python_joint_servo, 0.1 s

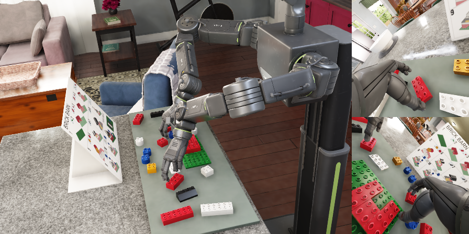R joints 99 35 -121 117 43 -56 89, 493 -82 64, -2 -1 -100, 97 24 -2, 51, tips 13 8 104, 20 71 105, 5 71 105, -9 33 55, -18 33 49. L joints 101 26 -124 102 61 -80 129, 541 154 67, 0 0 -100, -71 -70 0, 77, tips 13 6 104, 20 -84 105, 6 -84 105, -8 -34 56, -18 -33 50. Torso joints 811. Base. Camera 670 1156 853, -13 -86 -50, -97 21 -9
right.servo_j([1.722, 0.618, -2.116, 2.048, 0.749, -0.975, 1.546])
right.gripper.move(0.051)
right.move_thumb(0.013, 0.008, 0.104)
right.move_index(0.020, 0.071, 0.105)
right.move_middle(0.005, 0.071, 0.105)
right.move_ring(-0.009, 0.033, 0.055)
right.move_little(-0.018, 0.033, 0.049)
left.servo_j([1.766, 0.459, -2.168, 1.787, 1.065, -1.399, 2.245])
left.gripper.move(0.077)
left.move_thumb(0.013, 0.006, 0.104)
left.move_index(0.020, -0.084, 0.105)
left.move_middle(0.006, -0.084, 0.105)
left.move_ring(-0.008, -0.034, 0.056)
left.move_little(-0.018, -0.033, 0.050)
torso.move(0.811)
base.move(0.000, 0.000, 0.000)

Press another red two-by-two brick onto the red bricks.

right.servo_j([1.772, 0.630, -2.180, 1.869, 0.895, -0.678, 1.205])
right.gripper.move(0.032)
right.move_thumb(0.014, 0.027, 0.102)
right.move_index(0.019, 0.063, 0.105)
right.move_middle(0.005, 0.062, 0.104)
right.move_ring(-0.009, 0.034, 0.054)
right.move_little(-0.018, 0.033, 0.048)
left.servo_j([1.766, 0.461, -2.168, 1.788, 1.064, -1.398, 2.245])
left.move_little(-0.017, -0.033, 0.050)
